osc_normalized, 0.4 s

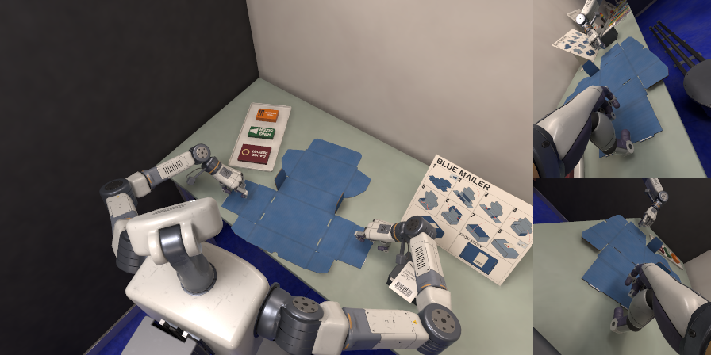R 506 -269 24, -1 14 -99, 1 99 14, 29, tips 16 16 107, 16 78 107, 6 44 74, -10 40 66, -21 39 60. L 507 258 23, -1 -15 -99, 0 99 -15, 29, tips 16 -17 107, 16 -78 108, 6 -43 74, -10 -40 66, -22 -39 60. Base. Camera -146 -382 1352, 47 35 -81, 45 -89 -12

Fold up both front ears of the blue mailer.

[0.004, -0.004, -0.024, -0.004, -0.007, 0.016, 0.40, 0.000, 0.000, 0.000, 0.000, 0.000, 0.000, 0.000, 0.000, 0.000, 0.000, 0.000, 0.000, 0.000, 0.000, 0.000, 0.004, 0.008, -0.027, 0.004, 0.001, -0.006, 0.40, 0.000, 0.000, 0.000, 0.000, 0.000, 0.000, 0.000, 0.000, 0.000, 0.000, 0.000, 0.000, 0.000, 0.000, 0.000, 0.000, 0.000, 0.000]
